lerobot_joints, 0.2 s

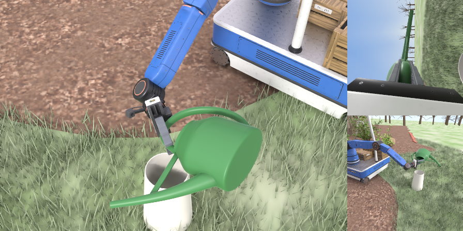R joints -93 78 44 121 63 148, 10 1099 484, -79 60 14, -23 -7 -97, 26. Camera -523 1774 1618, 40 -52 -76, -80 -61 0
{"j1.pos": -92.5, "j2.pos": 78.3, "j3.pos": 44.1, "j4.pos": 121.1, "j5.pos": 63.0, "j6.pos": 147.8, "grip.pos": 20}

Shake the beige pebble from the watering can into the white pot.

{"j1.pos": -92.4, "j2.pos": 75.7, "j3.pos": 45.4, "j4.pos": 111.9, "j5.pos": 60.8, "j6.pos": 149.2, "grip.pos": 0}
